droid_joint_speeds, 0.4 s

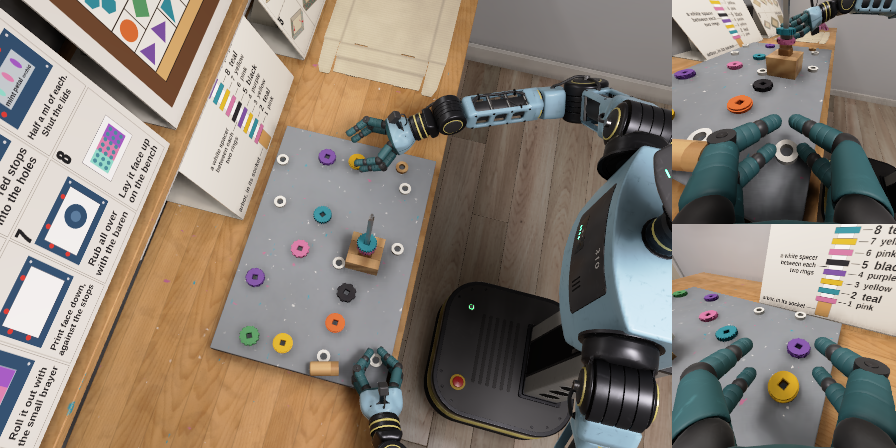R joints 3 47 -19 106 52 -23 82, 573 -227 81, 82 43 -37, 46 -89 0, 63, tips 19 -40 131, 19 40 131, -19 40 131, -19 -40 131. L joints -12 30 11 101 98 -77 9, 421 222 48, 31 -87 -37, -94 -34 0, 6, tips 19 12 129, 19 -10 128, -19 -16 130, -19 22 131. Torso joints 685. Base. Camera 463 433 1264, 9 -37 -93, -97 -26 1

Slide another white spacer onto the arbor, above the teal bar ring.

[-0.01, 0.01, 0.01, 0.01, 0.00, 0.00, 0.00, 0.43, 0.000, 0.000, 0.000, 0.000, 0.000, 0.000, 0.000, 0.000, 0.000, 0.000, 0.000, 0.000, -0.02, 0.06, 0.08, 0.25, 0.02, 0.00, 0.27, 0.81, 0.000, 0.025, 0.008, 0.000, -0.038, 0.013, 0.000, -0.035, 0.013, 0.000, 0.030, 0.013, 0.000, 0.000, 0.000, 0.000]
